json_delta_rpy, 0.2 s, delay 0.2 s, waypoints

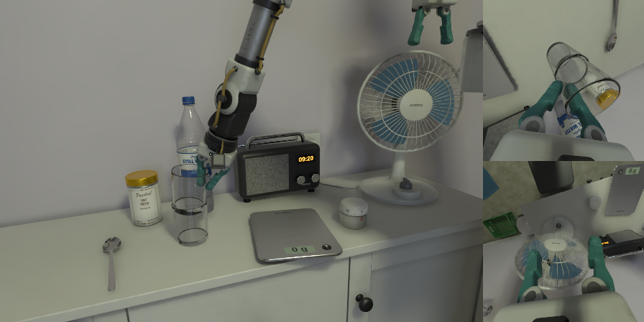R 337 48 415, 0 0 -100, 0 100 0, 72. L 403 548 142, 28 32 -91, 42 80 42, 3. Camera -238 640 360, 93 -25 -26, -28 -96 -5

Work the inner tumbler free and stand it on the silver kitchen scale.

{"right": {"position": {"x": 0.7, "y": 0.0, "z": 0.4}, "rotation": {"roll": 0.1, "pitch": -0.1, "yaw": 0.0}}, "left": {"position": {"x": 7.2, "y": -4.1, "z": 2.0}, "rotation": {"roll": 3.0, "pitch": 5.4, "yaw": 0.3}, "grip": 0.00}}
